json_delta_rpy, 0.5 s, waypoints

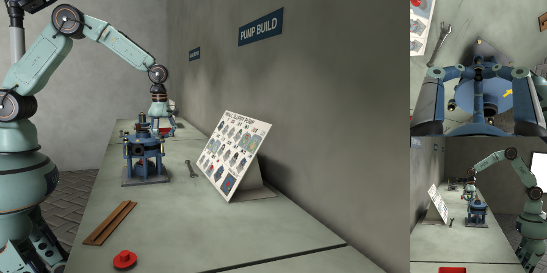R 518 -98 1026, 1 0 -100, -100 -6 -1, 14, tips 0 -15 131, 13 7 131, -13 7 131. Base. Camera 412 -1108 1258, 27 94 -22, 96 -27 1

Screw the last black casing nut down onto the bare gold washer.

{"arm": {"rotation": {"roll": 0.0, "pitch": 0.0, "yaw": 50.6}, "grip": 0.14, "thumb": {"thumb_x": 0.0, "thumb_y": -2.5, "thumb_z": -0.2}, "index": {"index_x": 2.5, "index_y": 1.7, "index_z": -0.2}, "middle": {"middle_x": -2.5, "middle_y": 1.7, "middle_z": -0.2}}, "base": {"forward": 0.0, "left": 0.2, "turn_left": 0.0}}
